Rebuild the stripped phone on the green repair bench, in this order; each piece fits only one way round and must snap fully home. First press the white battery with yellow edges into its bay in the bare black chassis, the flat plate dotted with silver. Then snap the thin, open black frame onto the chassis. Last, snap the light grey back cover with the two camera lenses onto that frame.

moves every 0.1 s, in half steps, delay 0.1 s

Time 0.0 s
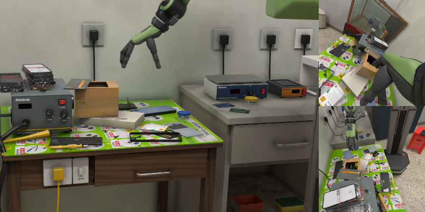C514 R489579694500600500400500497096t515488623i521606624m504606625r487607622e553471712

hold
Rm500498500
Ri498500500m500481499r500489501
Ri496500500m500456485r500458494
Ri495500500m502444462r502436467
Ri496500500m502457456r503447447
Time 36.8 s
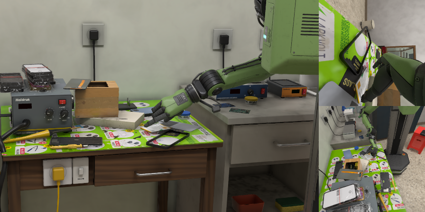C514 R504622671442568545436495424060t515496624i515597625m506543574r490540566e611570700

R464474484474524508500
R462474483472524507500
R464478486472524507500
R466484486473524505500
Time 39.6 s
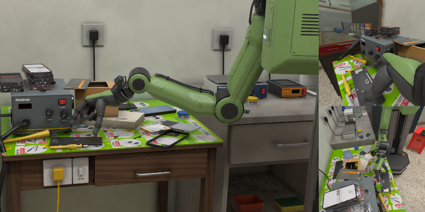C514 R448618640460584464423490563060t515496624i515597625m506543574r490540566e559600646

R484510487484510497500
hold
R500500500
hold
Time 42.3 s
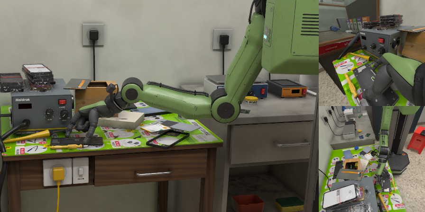C514 R444626636459581457426499567048t516503625i515589626m506544567r490541559e555599643

R499502504519484485500
R499502506519484485500t499504500i500495500
R499502506519484485500
R499502506519482485500
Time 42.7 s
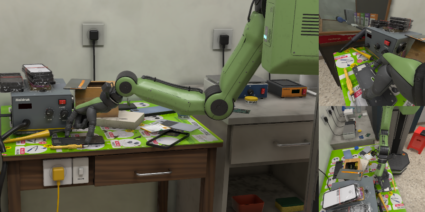C514 R444625637474591466418498557049t517503625i516589626m506544566r490542559e550597643

R499502506519482487500
R499504506518480489500
R499504506518480489500i500496500
R501504506518480489500t498503500i500497500r500500501
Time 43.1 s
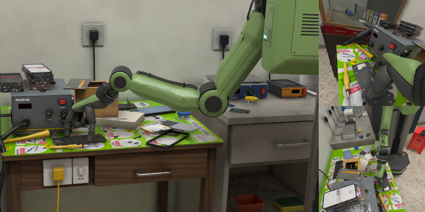C514 R444625639486596476411498545048t517503625i515589625m506544566r490542559e546594643

R501504506518480491500t498502500m500500501
R501504506517478493500t499501500i500498500m500499502r500499502
R501504506517478493500t499500500i500499500r500499502
R501504506517478493500m500499503r500499502
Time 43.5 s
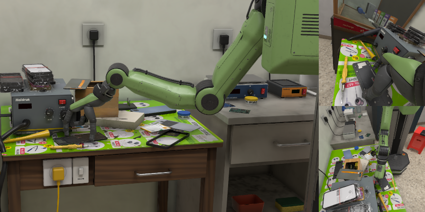C514 R444625641494599488405498531048t517503625i515589625m506544568r490541560e543593643

R501504506517478495500t498499500r500500502
R501504504517478497500m500500502r500500502
R502504502517478497500t499501500i500500501m500500502
R502504502515478496500t499501500
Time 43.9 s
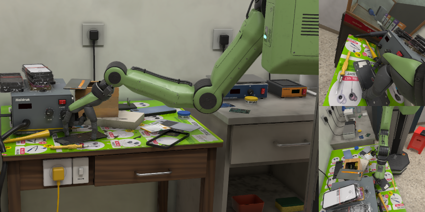C514 R445625643498600500401498515048t516502625i515588625m506543570r490541563e542592643

R500506502513482496500t499502500r500499501
R500506500509490497500t499504500i500496500
R500506498502496498500t499505500i501495500m500501498r500500499
Ri501493500m500500497r500500497
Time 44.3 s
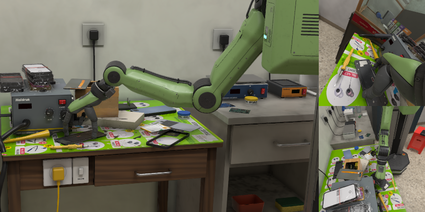C514 R445625643499600507400499505047t516504625i515589626m506543572r490540564e541592643

Rm500500497
R502506498t499502500i500496500m500500498r500501498
R505506495t499501500i500498500
R508504491498500500500t500499500i500499500m500500501r500501501
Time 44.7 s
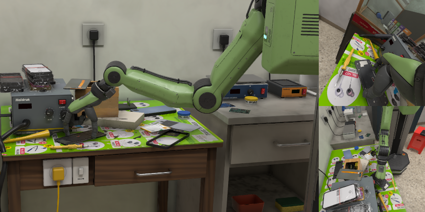C514 R445625643499600507400498505044t515505625i515586626m506544568r490541561e541592643

R508504489t501500500i500502500r500500502
R508504489t501500500m500500502
R505504493498500498500m500500502r500499502
Rt500499500m500500502
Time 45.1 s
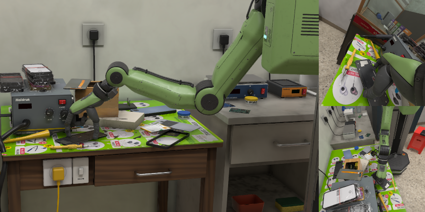C514 R447625641499600506400498504045t515505625i514589625m506544570r490541562e543593642

Ri501500500m500500502
Rt500498500i501501500m500500504r500500503
R498502498t500496500i501504500m500500503
R498500498i501505500r500500502
R500498498
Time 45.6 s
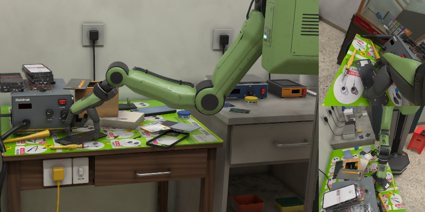C514 R447625641499600506400499505047t515504625i514590625m506543573r490540565e543593642

R500494498
R500490500498502502500t500504500i500496500
R500486502493512505500i500495500
R501488504487520506500i500495500
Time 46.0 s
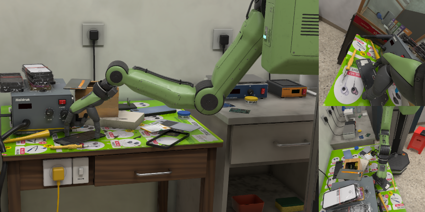C514 R447625641499600506400499505052t515501625i515594625m506543574r490540566e543593642

R503492507483526507500t500504500i500495500
R503498507480528509500t500504500i500495500
R503500507478530510500
R503500507478530510500t500503500i500496500
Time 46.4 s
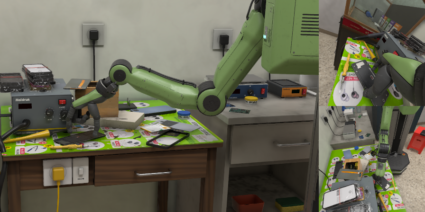C514 R447623642494600494403495523043t515507625i515587625m506543574r490540566e545594643

R505500507478528508500t500499500i500499500
R505500505478526508500t500501500i500497500
R503500505478526510500i500501500
R503502507478526510500
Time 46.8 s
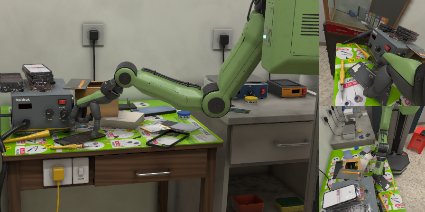C514 R447622642484597480411494544040t515508625i515583625m506543574r490540566e549596645

R505502507476526510500
R505502507476526510500
R503500505478522508500
R503500505483518507500
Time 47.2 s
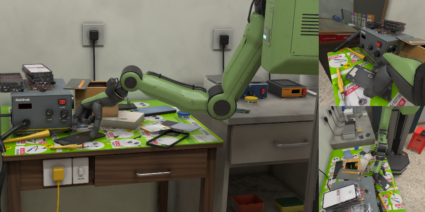C514 R448622643471590468422497562039t515509625i515584625m506543574r490540566e554598647

R502500502
hold
R500500500500500500500
hold
hold
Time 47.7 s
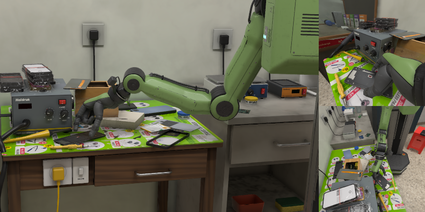C514 R448622644466587463427500568039t515509625i515584625m506543574r490540566e555598648

R491508503
R485516504
R489518502500498498500
R496516501
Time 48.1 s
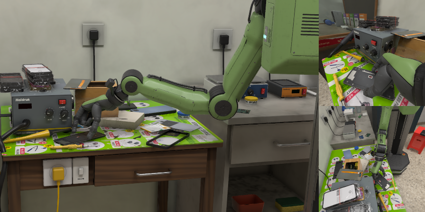C514 R446624644466587463427500568039t515509625i515584625m506543574r490540566e554598648

hold
R502504500500500500500
hold
Ri499500500
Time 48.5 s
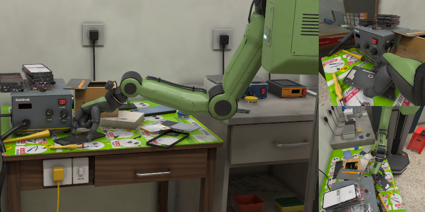C514 R446626644466587464427500568040t515509625i516585625m506543574r490540566e554598647

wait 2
Rt500507500i500493500
Rt500502500i500497500
Rt500507500i501492500m500500498r500500499
Rt500513499i501486499m500500497r500500497
Rt500515498i501485498m500500497
Ri501486498m500500497r500500497
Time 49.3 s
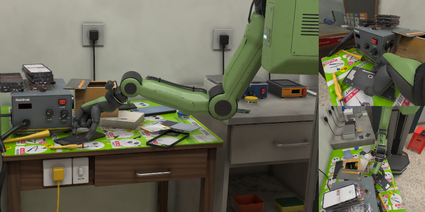C514 R446626644466587464427500568033t516514625i516580625m506543572r490541564e554598647

Rm500500497r500500497
Rm500500497
Rm500500497r500500497
R500502500t499512499i500488499m500500497r500501497
R500498500t499511499i500489499m500500497
R502490500m500500497r500501497
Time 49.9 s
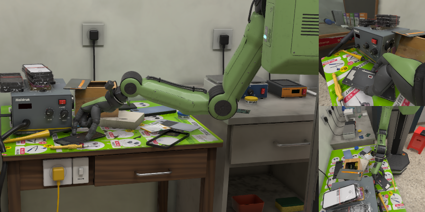C514 R446626644466587464427500568033t516514624i516580625m506544567r490541559e554598647

R506484501502500498500t500510499m500500497r500501498
R516480499i501490499m500501498
R529484497502498498500t501509499r500501499
R538488494503498496500m500501499
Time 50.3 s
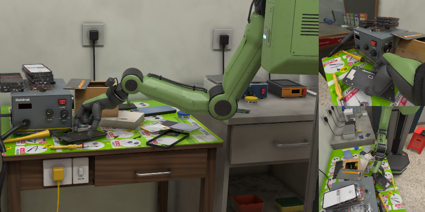C514 R448623644467587464427500568033t515514624i515580625m506544564r490542557e555598648

R542492493503496496500
R540496491502496498500
R538498490502496498500
R528498493
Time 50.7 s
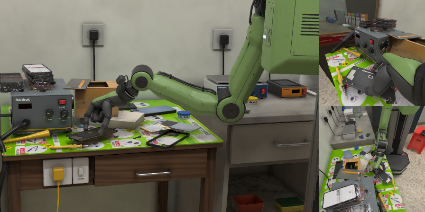C514 R455621644469589465425500566034t515513624i515580625m506545563r490543556e561600649

R513498496
hold
hold
R517500487500496500500
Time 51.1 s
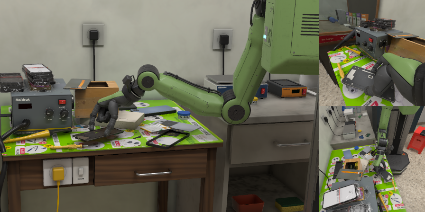C514 R460621643470589466424500565034t515513624i515580625m506545563r490543556e564601649

R535502476500494500500
R544504471498494502500
R542504469498494502500
R542504469498492502500
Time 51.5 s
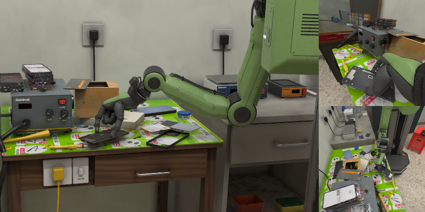C514 R466621639471589464422500563034t515513624i515580625m506545563r490543556e570603647

R540504468498494502500
R535508472496496501500
R528512477496496501500
R519516485
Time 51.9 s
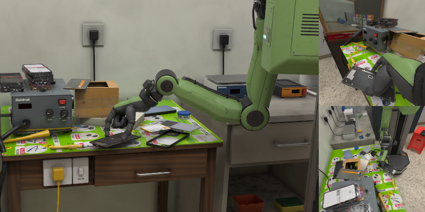C514 R474623632471588461420500559034t515513624i515580625m506545563r490543556e579605643

R510518492498498502500
hold
hold
hold
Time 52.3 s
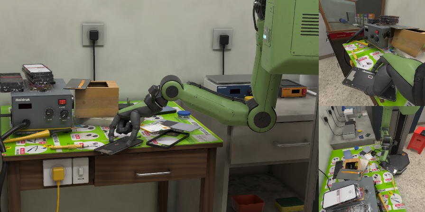C514 R477626630471587460419500558034t515513624i515580625m506545563r490543556e583605641

Rt500508499i500492499m500500501
Rt500503500i500497500m500499505r500499504
Rt500498500i500502500m500498508r500500507
R500500500500500500500t500496500i500504500m500500506r500498509
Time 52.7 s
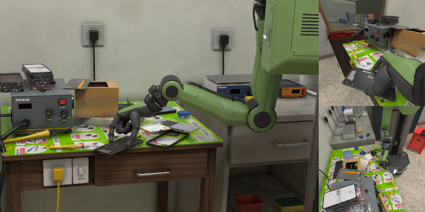C514 R477626630471587460419500558034t515513624i515580625m506544565r490542558e583605641

Rt500495500i500505500m500500506r500498507
Rt500497500m500500505
Ri500501500
Rm500500502
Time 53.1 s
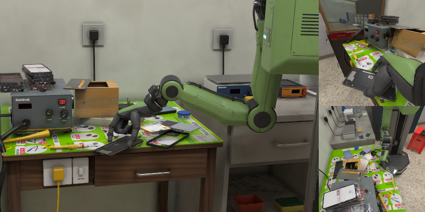C514 R477626630471587460419500558040t515509624i515585625m506543573r490540566e583605641

hold
R500498500
R500496500
R500492500
R500488500
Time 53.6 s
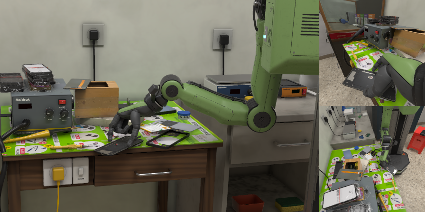C514 R477625630471587460419500558040t515509624i515584625m506543574r490540566e583605641

R500484500
R500486500
hold
hold
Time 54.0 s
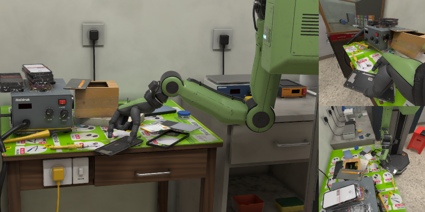C514 R477622630471587460419500559040t515509624i515584625m506543574r490540566e582605642

hold
Ri500501500
Rt500495501i500506501
Rt500487500i500514500
Rt500482499i500518498
Rt500484498i500515498
hold
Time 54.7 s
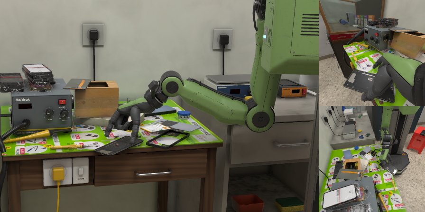C514 R477622630471587460419500558057t515498625i515597626m506543574r490540566e582605642

hold
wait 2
R501498494505492509500t500506502i500494502
R500498488511484518500t500515501i500484500
R502498486514482523500t500515500i500483497
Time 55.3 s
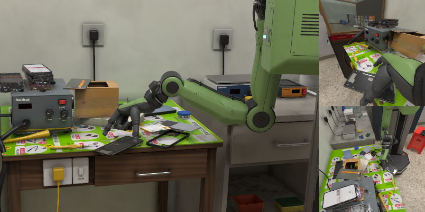C514 R477622630470587460419499558071t515488623i515606623m506543574r490540566e583605641

R503496484516482525500i500487494
R503498484516484525500t500507494i501488483
R503498484516486523500t500510488i501490486
R503498484518486523500t501511484i500496492
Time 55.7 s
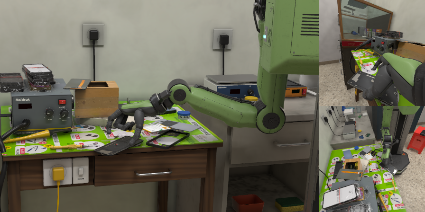C514 R477622627459585466413476544043t515505623i515584618m506543574r490540566e590605639

R503498482518488525500t499504491i500499497
R503500482518490525500t500503493
R503498482518490525500t499500501i500498499m500500499r500500499
R503500484518492523500t501502498i500499500m500501500r500501500
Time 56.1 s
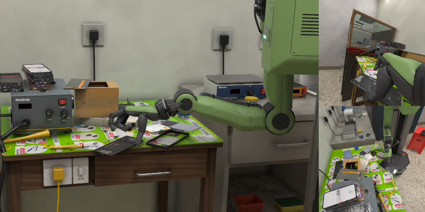C514 R477621624447580472416455531031t515514609i516578608m506543574r490540566e596605635

R500500486515496519500t500501500i500497499m500500499
R501500492508498510500t501501498i500500499m500500501r500500501
Ri500501500
hold
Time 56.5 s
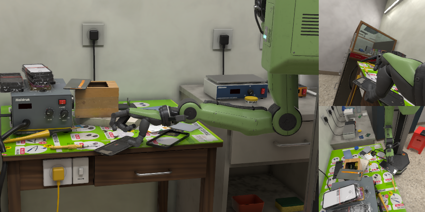C514 R477621621438575479422442523028t516516608i516576607m506544574r490541566e599604631

Rt500500499
R498502500r500500499
R498522500
R498540502
R495542505
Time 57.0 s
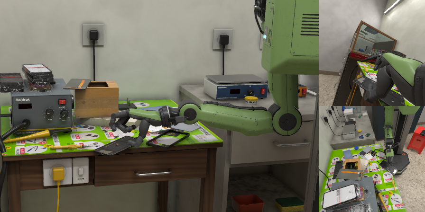C514 R477621621438575479422442523029t516516607i516577608m506544575r490540566e599604631

R488530510
R480516513
R477506514t500503500i500497500
R486494510500500498500t500502500m500500499
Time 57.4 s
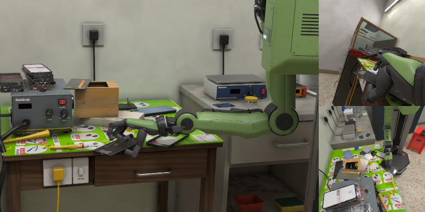C514 R474629623438575479422442523029t516516607i516577608m506544575r490540566e597605634

R499486504499500494500
R504484501499500492500
R504486501499500492500t500503499i500497499m500500498r500500499
R502488500497500491500t501506498i501495498m500500497r500500497
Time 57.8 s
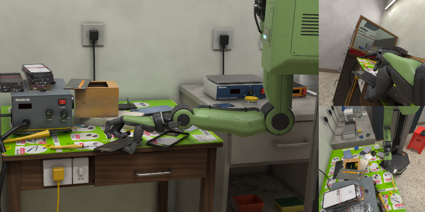C514 R473627625440577479420445523026t516518607i516575608m506544574r490540566e595605635

R500488500497500491500t500505499i500497499m500500497
R500488502499500492500t500504499i500497499m500500497r500500497
R499486504499500492500t500501500i500500501m500500497r500500497
R499488504499502492500t500502500i500499500m500500497
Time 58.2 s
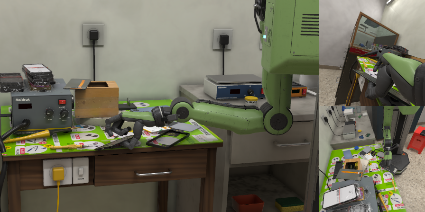C514 R474625625445580478417449524019t516523606i517571606m506544571r490540563e593605635

R497490504497502491500t501499500i500501500m500500497r500500497
R497492504495502493500t500501500i500499499m500500497r500501497
R497492504493504495500t500499500i500501500m500500497
R497490506495504493500t500501500i500499500m500500497r500501498
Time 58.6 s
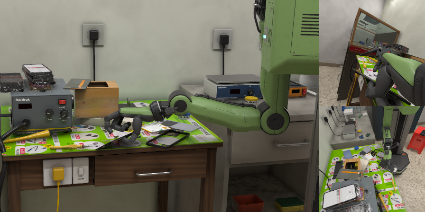C514 R473623626450583477414455526018t517523606i517570606m506544567r490541559e591605636

R497490506497502491500t500499500i500501500m500500497r500501498
R495492505499502492500t500501500i500499500m500501498
R495494505499502492500t501504499i501496500r500501498
R493492507497504491500t501506499i501494500m500501499r500501499
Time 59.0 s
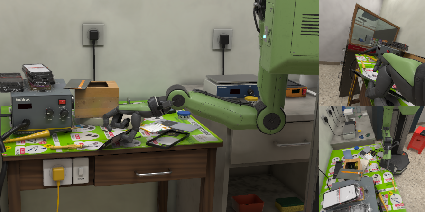C514 R473621626453585476413460529018t516523606i517570606m506544564r490542557e588605637

R490492508495504493500t501506499i501494499
R493494505496504497500t500506499i500495499
Rt500505499i500496499
Ri500497500
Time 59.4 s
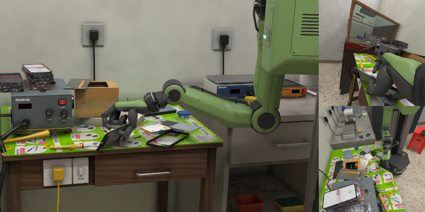C514 R471620628457587475412466532011t517529605i518564606m506545562r490543556e585605639

Rt501503499i501497500
Rt501504500i500497500
Rt501504500i501496500
Rt500504500i500496500
